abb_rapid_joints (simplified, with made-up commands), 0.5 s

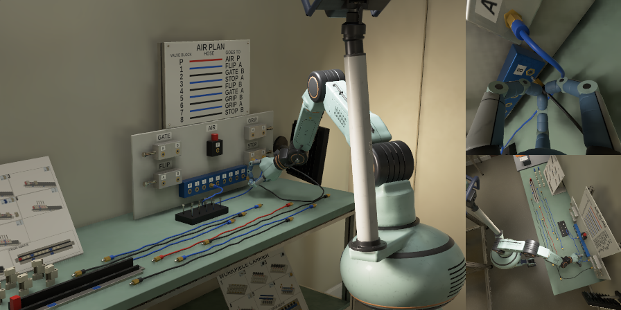R joints 30 48 90 118 35 38, 662 -267 50, 83 6 -56, -55 -7 -83, 8, tips 0 -11 131, 12 5 133, -11 5 133. Torso joints 275. Base. Camera -790 1548 659, 63 -74 -21, -76 -65 1
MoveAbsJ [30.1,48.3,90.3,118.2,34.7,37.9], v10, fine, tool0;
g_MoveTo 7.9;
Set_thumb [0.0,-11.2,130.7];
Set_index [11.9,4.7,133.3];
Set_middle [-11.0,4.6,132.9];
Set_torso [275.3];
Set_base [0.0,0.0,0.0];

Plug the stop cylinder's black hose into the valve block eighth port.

MoveAbsJ [29.3,48.3,90.2,121.4,33.0,37.9], v30, fine, tool0;
g_MoveTo 0.0;
Set_thumb [0.0,-5.3,127.1];
Set_index [-3.0,-1.2,122.4];
Set_middle [2.8,-1.4,123.0];
